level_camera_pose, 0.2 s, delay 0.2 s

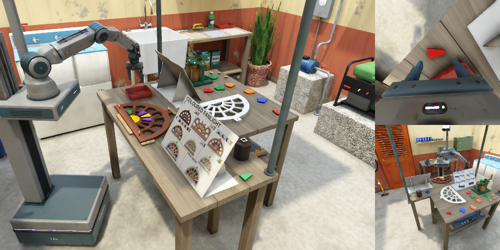R -354 796 1895, 0 100 -1, 99 0 -13, 76. Base. Camera 870, 1 53 85, 100 -3 0
R412699724500600499599500487076 B500500500

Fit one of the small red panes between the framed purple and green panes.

R411705728501600500600499491076
